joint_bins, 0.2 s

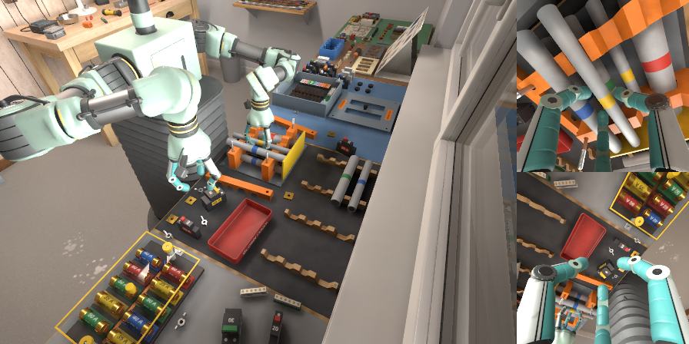R joints 119 59 -104 106 -113 118 6, 449 -337 1010, 0 0 -100, -100 0 0, 50, tips 0 -33 147, 28 16 147, -29 17 147. L joints 73 22 -76 115 -145 125 136, 410 39 841, 0 -5 -100, 0 100 -5, 39, tips 0 27 146, 24 -14 147, -24 -14 147. Torso joints 290. Base. Camera 812 -667 1492, -36 61 -70, 88 48 -4

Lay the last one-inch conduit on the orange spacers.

128 128 128 128 128 128 128 90 128 128 128 128 128 128 128 128 128 137 128 132 129 135 135 127 88 128 135 128 134 125 128 122 125 128 128 128 128 128
